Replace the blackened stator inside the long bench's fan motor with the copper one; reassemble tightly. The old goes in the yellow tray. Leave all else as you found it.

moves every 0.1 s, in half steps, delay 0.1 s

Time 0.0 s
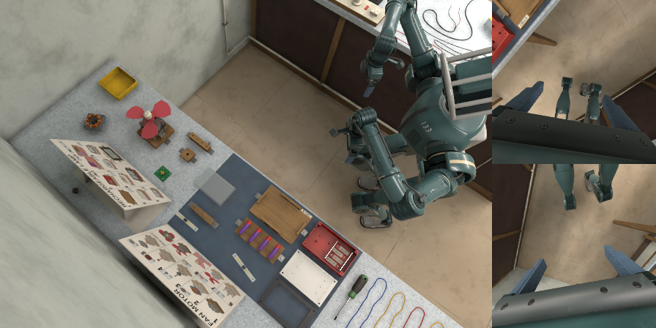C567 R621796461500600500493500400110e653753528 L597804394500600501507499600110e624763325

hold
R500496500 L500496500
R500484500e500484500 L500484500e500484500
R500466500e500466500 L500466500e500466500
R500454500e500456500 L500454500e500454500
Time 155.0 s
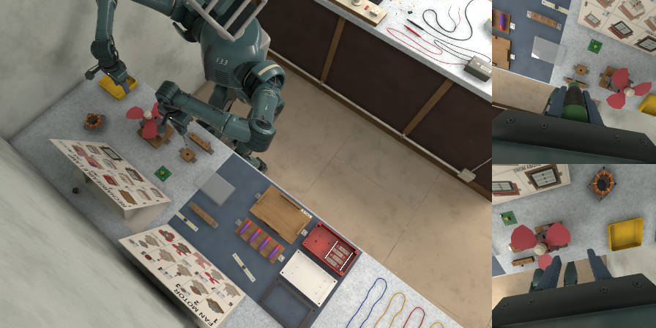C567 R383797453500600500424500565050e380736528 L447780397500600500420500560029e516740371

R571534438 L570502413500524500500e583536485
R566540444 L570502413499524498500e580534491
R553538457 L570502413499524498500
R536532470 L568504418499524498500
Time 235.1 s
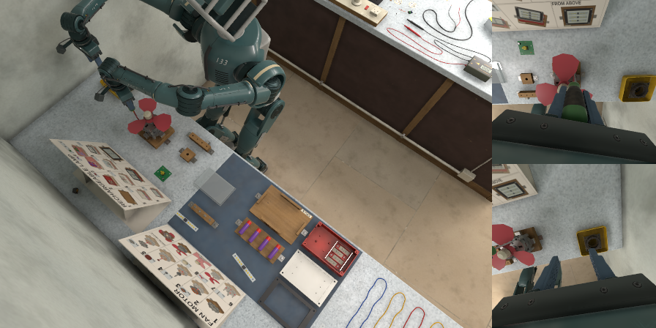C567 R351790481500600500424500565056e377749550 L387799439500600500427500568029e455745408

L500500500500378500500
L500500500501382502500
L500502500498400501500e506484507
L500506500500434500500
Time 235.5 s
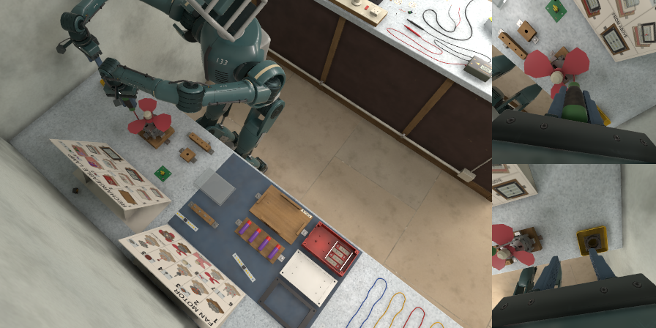C567 R351790481500600500424500565056e377749550 L387799439500600500400500492029e456742410

L500506500500508500500
L500504500500578500500
L498504501500614500500e497518490
L498504501500622500500
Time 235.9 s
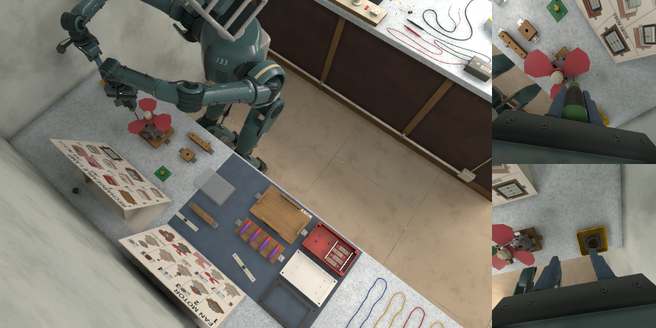C567 R351790481500600500424500565056e377749550 L387799439500600500404500528029e456743409

L498504501502624499500e498516492
L498504499502624499500
L498504501502622499500
L500504500500622500500e498516492
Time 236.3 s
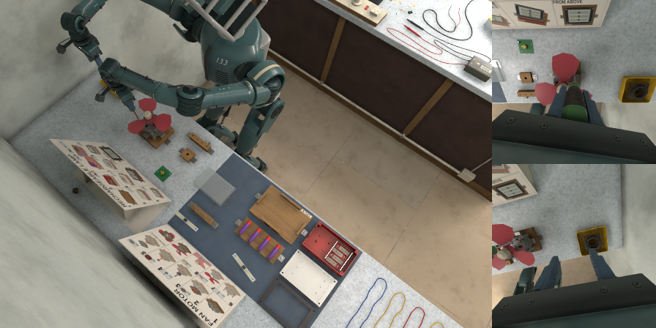C567 R351790481500600500424500565056e377749550 L387799439500600500461500592029e455747408

L500504500501624502500
L500504500502624499500e498514494
L498504501502622499500
L498504501500622500500
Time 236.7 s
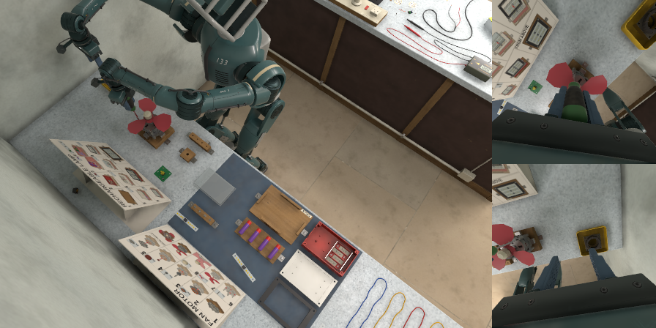C567 R351790481500600500424500565056e377749550 L387799439500600500547500589029e454750407

L500504500500624500500e498512494
L500504500502624499500
L500504500502624499500
L500504500500622500500e499510496
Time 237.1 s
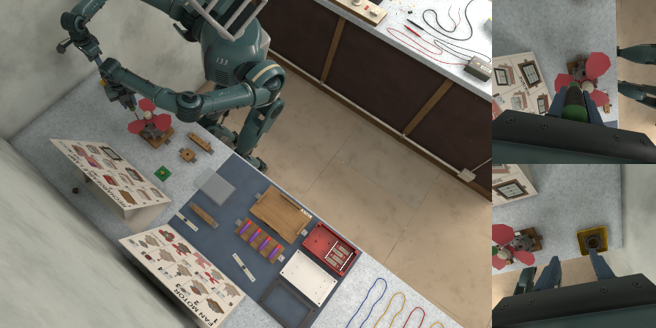C567 R351790481500600500424500565056e377749550 L387799439500600500598500520029e454753406

L500504500500622500500
L500504500502622499500
L499504498502624499500e501510496
L501504498502624499500
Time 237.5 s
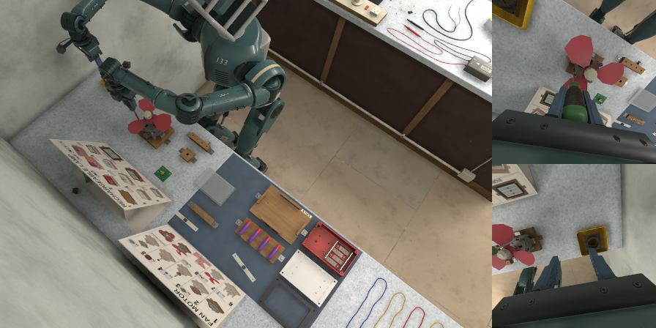C567 R351790481500600500424500565056e377749550 L387799439500600500577500436029e453754406

L500504500502622499500
L500504500500614500500e498508499
L500504500500574500500
hold
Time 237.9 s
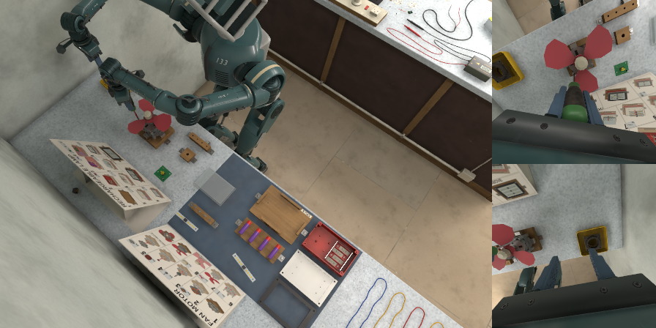C567 R351790481500600500424500565056e377749550 L387799439500600499514499401029e453756405

hold
hold
L499498498500488500500
L499494498501466502500
L500494500501428502500
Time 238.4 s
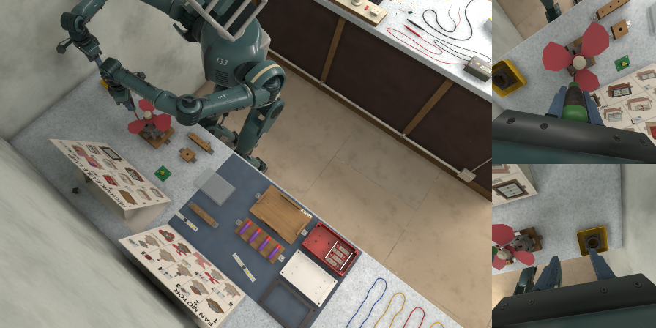C567 R351790481500600500424500565056e377749550 L387799439500600500519500402029e453756405

L500498500500398500500e502490501
L500500500500382500500
L498500501498378501500
L498500501500378500500e501488504
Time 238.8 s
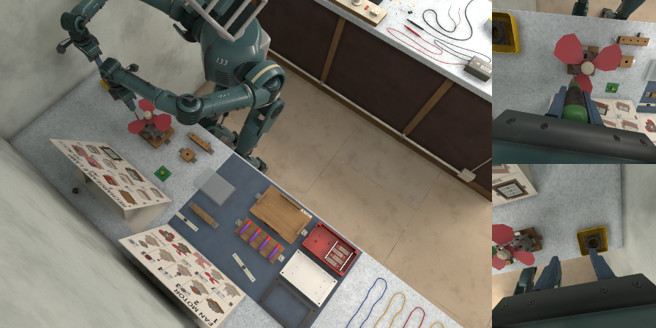C567 R351790481500600500424501565056e377749550 L387799439500600500581500441029e454754405

L500500500500382500500
L500502500500400500500
L500506500500432500500
L500506500500506500500e500500500
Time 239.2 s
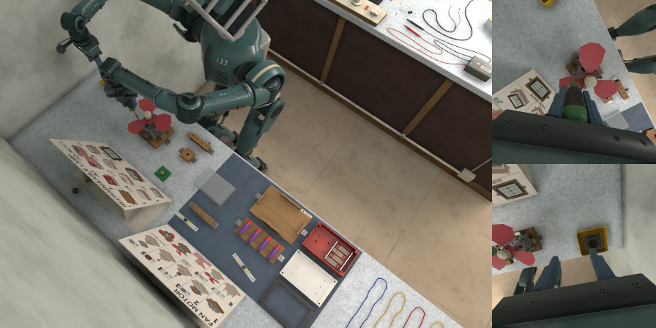C567 R351790481500600500424500565056e377749550 L387799439500600500599500515029e454753406

L500504500500574500500e498502501
L500504500500608500500
L500504500500608500500
L500504500500570500500
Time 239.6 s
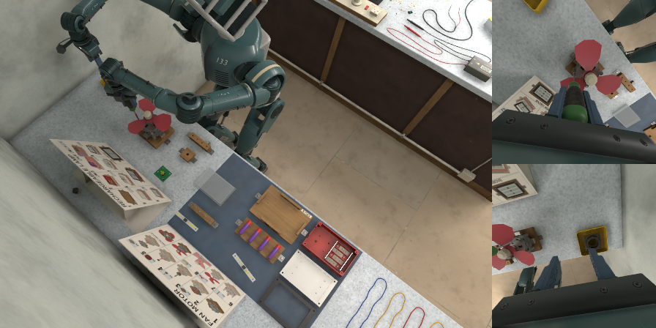C567 R351790481500600500424500565056e377749550 L387799439500600500594500465029e454754406

L500504500500528500500
hold
hold
L499504498500552500500e501500498
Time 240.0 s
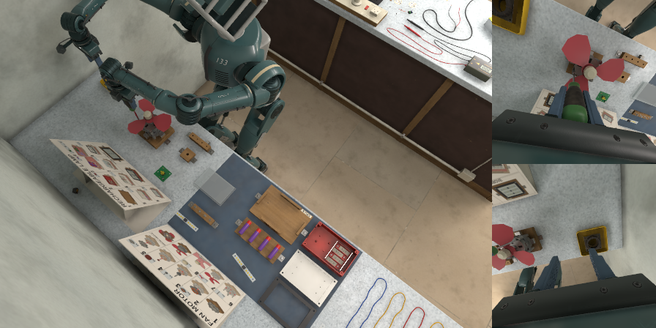C567 R351790481500600500424500565056e377749550 L387799439500600500585500447029e453755405

L499504498502602499500
L499504498502622499500
L500504500500614500500e499508498
L500504500500574500500
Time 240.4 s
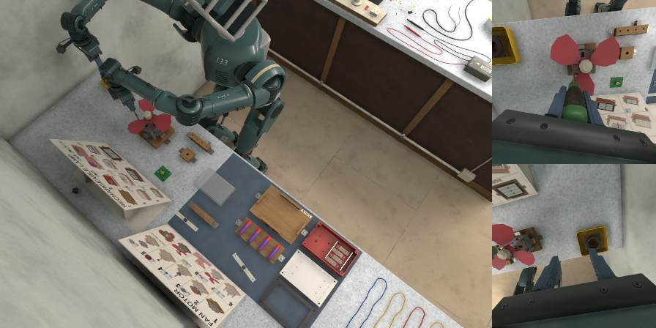C567 R351790481500600500424500565056e377749550 L387799439500600500533500406029e453756405

L500504500500530500500
hold
hold
L500498500500486500500
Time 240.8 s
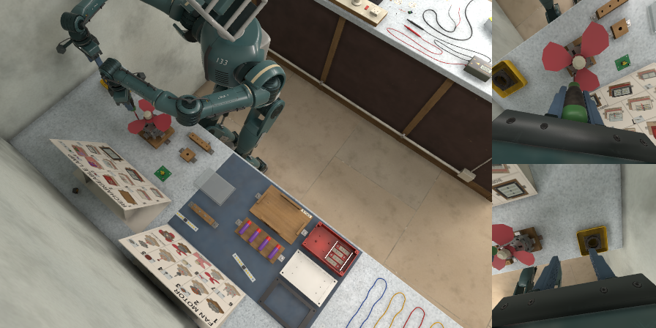C567 R351790481500600500424500565056e377749550 L387799439500600500512500401029e453756405

L500494500500466500500
L500494500500430500500
L500498500498398501500e504488501
L498500501498382501500
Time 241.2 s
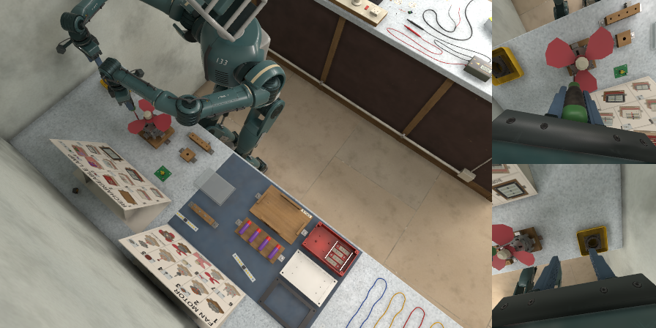C567 R351790481500600500424500565056e377749550 L387799439500600500547500412029e453755405

L498498501500378500500
L501500502500378500500e504488501
L500500500500378500500
L500498500498378501500
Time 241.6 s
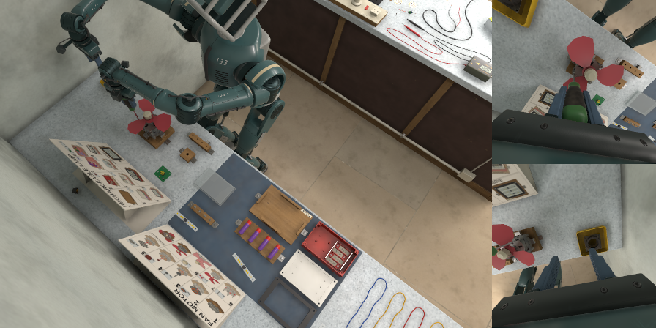C567 R351790481500600500424500565056e377749550 L387799439500600500598500481029e454753406

L498498499498376501500e503488503
L498500499500378500500
L500500500500378500500e503486503
L500500500500378500500
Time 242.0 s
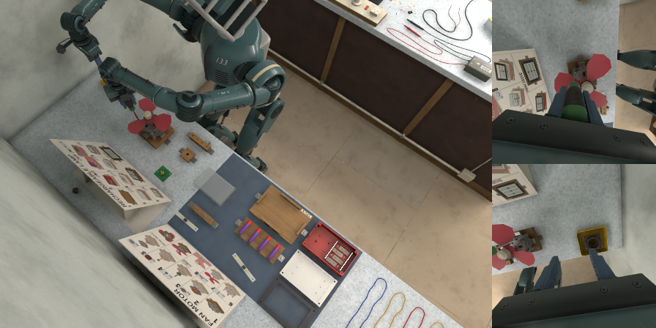C567 R351790481500600500424500565056e377749550 L387799439500600500576500565029e454750406

L500498500500378500500e503484505
L499500498500378500500
L499500498498378501500
L500500500500376500500e503484505
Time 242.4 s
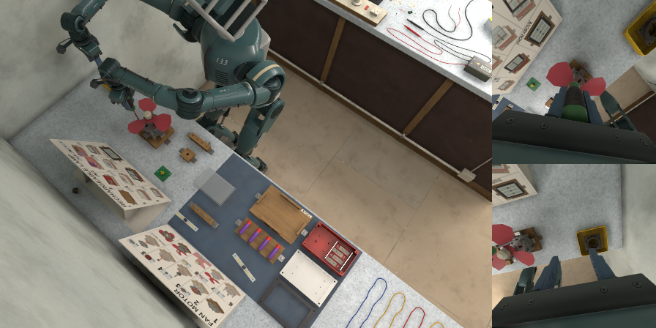C567 R351790481500600500424500565056e377749550 L387799439500600500497500600029e455748407

L502500499500378500500
L502498499500378500500
L500500500500378500500e504482507
L500500500498378501500
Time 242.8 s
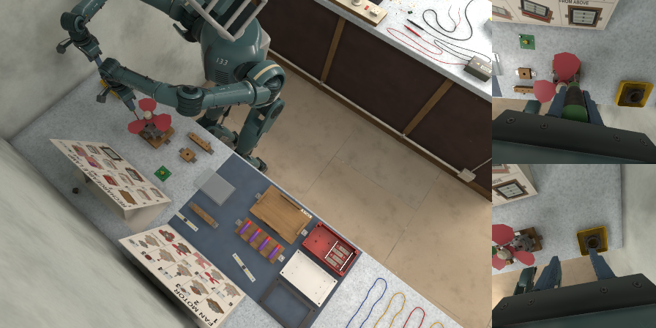C567 R351790481500600500424500565056e377749550 L387799439500600500420500559029e456744409

L502498501498382501500
L502504501500400500500e506486507
L499506498500432500500
L500506500500508500500
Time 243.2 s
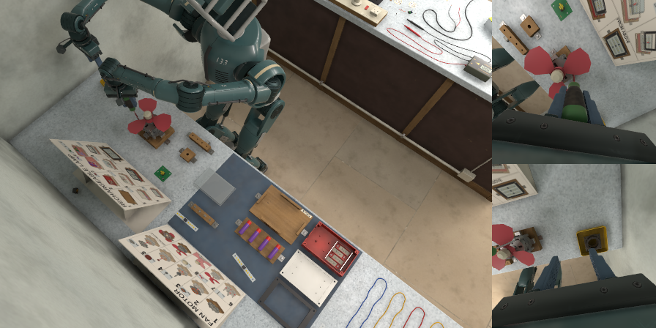C567 R351790481500600500424500565056e377749550 L387799439500600500401500486029e456741410

L500502500500580500500
L498502499500614500500e497516490
L498502499502620499500
L498502501500622500500
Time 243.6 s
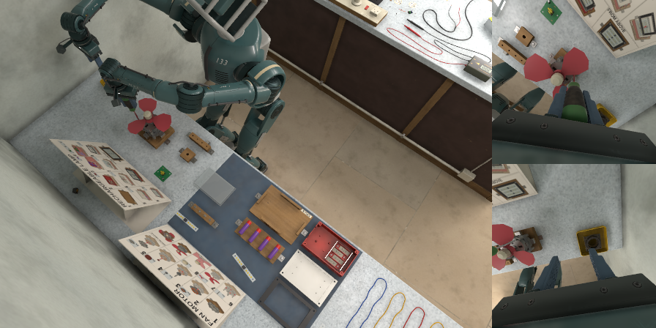C567 R351790481500600500424500565056e377749550 L387799439500600500408500539029e455745409

L498502501501622502500e498514492
L498502501502622501500
L498504501502620499500
L498502501500620500500e497512497
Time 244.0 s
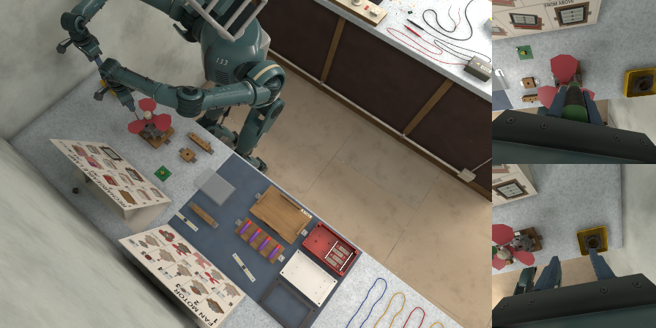C567 R351790481500600500424500565056e377749550 L387799439500600500473500596029e455748407

L500502500501620502500
L500502500501622502500
L498502501500622500500e496512499
L498502501500620500500
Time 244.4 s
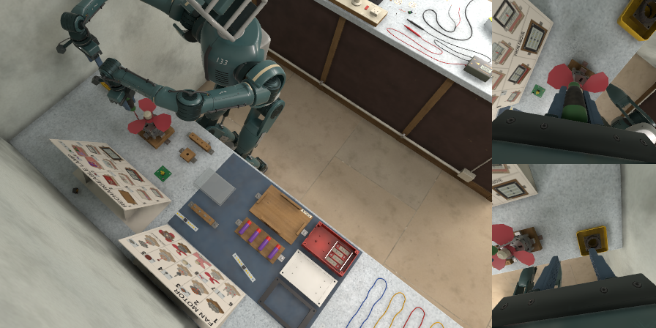C567 R351790481500600500424500565056e377749550 L387799439500600500557500582029e454751406

L500502500500620500500
L500502500502622501500e498510494
L500502500502620499500
L500502500500620500500
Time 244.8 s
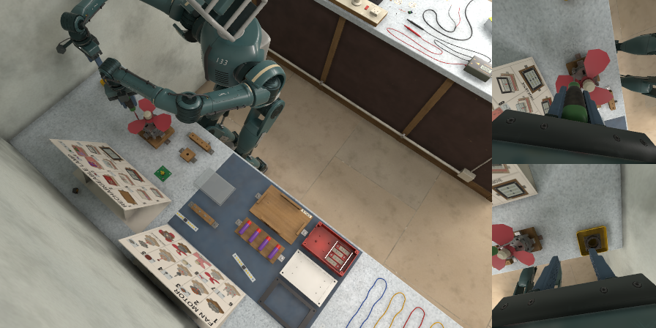C567 R351790481500600500424500565056e377749550 L387799439500600500600500508029e454753406

L500502500500620500500e499506498
L500502500502620501500
L500502500502620501500
L500502500500622500500e498510499
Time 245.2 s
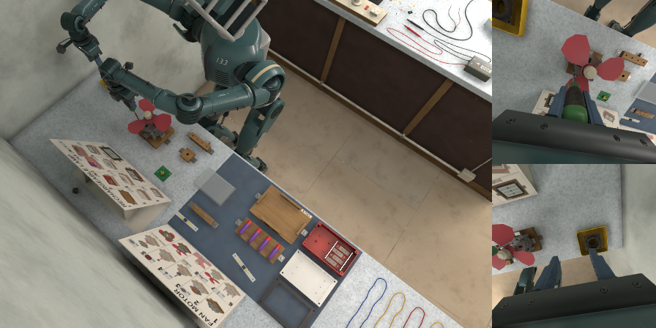C567 R351790481500600500424500565056e377749550 L387799439500600500570500428029e453755405

L500502500500614500500
L500502500500572500500
hold
L499502498500504500500
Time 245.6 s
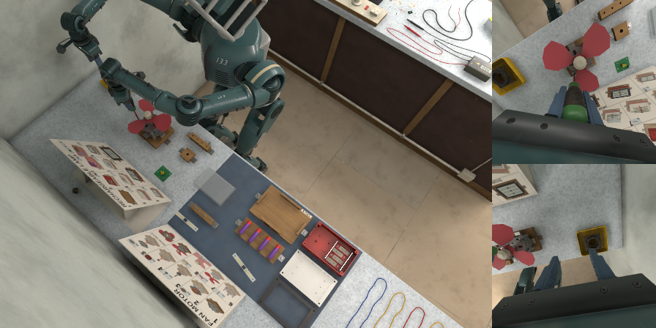C567 R351790481500600500424500565056e377749550 L387800439500600500512500401029e453756405

hold
hold
L500498500500484500500
L500494500500462500500
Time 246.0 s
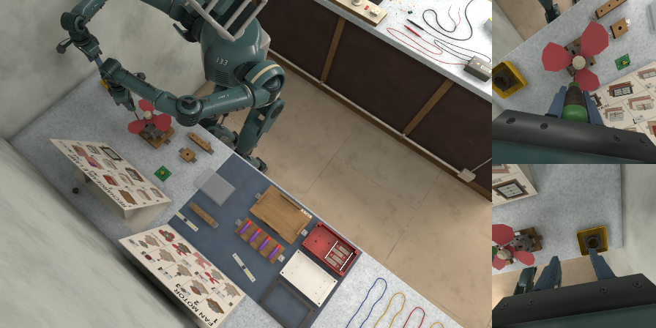C567 R351790481500600500424500565056e377749550 L387800439500600500512500401029e453757405

L500494500500428500500e502486501
L500498500498398501500
L500500500498382501500
L499500502499378502500e502490501
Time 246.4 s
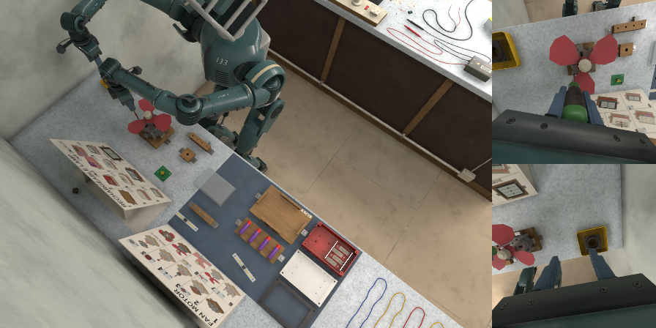C567 R351790481500600500424500565056e377749550 L387799439500600500565500424029e453755405

L498498501500378500500
L500498500500378500500e503486503
L500500500500378500500
L500500500500378500500
